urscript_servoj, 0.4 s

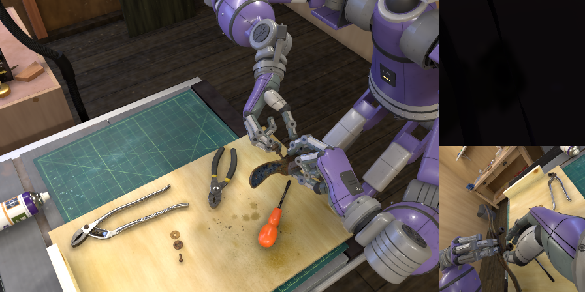R joints 123 37 -86 119 -131 42 -36, 511 107 1062, -2 95 -32, 94 -9 -32, 21, tips 15 29 124, 24 65 126, 7 65 125, -10 40 66. L joints 74 25 6 83 116 -98 -74, 524 163 1055, 21 -82 -53, 31 58 -76, 24, tips 16 -30 123, 24 -67 125, 6 -71 125, -10 -43 55. Torso joints 356. Camera 892 459 1618, -37 -55 -75, -84 55 1
servoj([2.1450, 0.6371, -1.5089, 2.0846, -2.2778, 0.7409, -0.6229]) # right
rq_move(199) # right
set_thumb([0.015, 0.029, 0.124]) # right
set_index([0.024, 0.065, 0.126]) # right
set_middle([0.007, 0.065, 0.125]) # right
set_ring([-0.010, 0.040, 0.066]) # right
servoj([1.2940, 0.4411, 0.1013, 1.4403, 2.0333, -1.7132, -1.2829]) # left
rq_move(191) # left
set_thumb([0.016, -0.030, 0.123]) # left
set_index([0.024, -0.067, 0.125]) # left
set_middle([0.006, -0.071, 0.125]) # left
set_ring([-0.010, -0.043, 0.055]) # left
set_torso([0.356])

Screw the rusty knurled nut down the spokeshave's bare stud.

servoj([2.1478, 0.6377, -1.5097, 2.0849, -2.2717, 0.7430, -0.6256]) # right
rq_move(219) # right
set_thumb([0.015, 0.033, 0.124]) # right
set_index([0.024, 0.059, 0.125]) # right
set_middle([0.007, 0.061, 0.125]) # right
servoj([1.2943, 0.4413, 0.1016, 1.4410, 2.0342, -1.7127, -1.2822]) # left
rq_move(231) # left
set_thumb([0.017, -0.053, 0.115]) # left
set_index([0.023, -0.058, 0.122]) # left
set_middle([0.005, -0.055, 0.117]) # left
set_ring([-0.010, -0.042, 0.056]) # left
